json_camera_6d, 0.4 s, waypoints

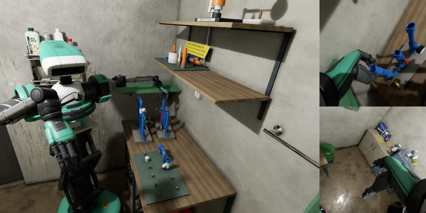R -314 169 627, -7 90 42, 72 34 -60, 96, tips 15 -12 123, 21 106 124, 4 106 125, -13 107 122, -28 104 102. L 42 -63 1708, -8 88 46, -97 -17 15, 19, tips 13 -29 124, 27 -62 125, 6 -63 125, -10 -43 56, -22 -42 51. Base. Camera 939, 7 -91 -42
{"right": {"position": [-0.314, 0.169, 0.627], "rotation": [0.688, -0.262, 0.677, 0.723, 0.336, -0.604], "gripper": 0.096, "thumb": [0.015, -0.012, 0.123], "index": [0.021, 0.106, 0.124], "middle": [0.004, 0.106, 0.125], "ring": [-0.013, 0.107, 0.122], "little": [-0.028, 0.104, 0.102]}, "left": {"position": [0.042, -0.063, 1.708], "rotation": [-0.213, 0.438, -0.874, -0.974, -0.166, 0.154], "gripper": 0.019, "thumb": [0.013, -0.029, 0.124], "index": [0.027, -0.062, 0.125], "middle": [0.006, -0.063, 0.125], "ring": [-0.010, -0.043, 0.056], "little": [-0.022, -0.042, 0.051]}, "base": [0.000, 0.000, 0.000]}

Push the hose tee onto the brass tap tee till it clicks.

{"right": {"position": [-0.314, 0.170, 0.627], "rotation": [0.688, -0.263, 0.677, 0.723, 0.336, -0.604], "gripper": 0.096, "thumb": [0.015, -0.012, 0.123], "index": [0.021, 0.106, 0.124], "middle": [0.004, 0.106, 0.125], "ring": [-0.013, 0.107, 0.122], "little": [-0.028, 0.104, 0.102]}, "left": {"position": [0.042, -0.063, 1.709], "rotation": [-0.211, 0.439, -0.873, -0.974, -0.165, 0.153], "gripper": 0.017, "thumb": [0.014, -0.028, 0.124], "index": [0.027, -0.062, 0.126], "middle": [0.006, -0.063, 0.125], "ring": [-0.011, -0.042, 0.056], "little": [-0.021, -0.042, 0.051]}, "base": [0.000, 0.000, 0.000]}
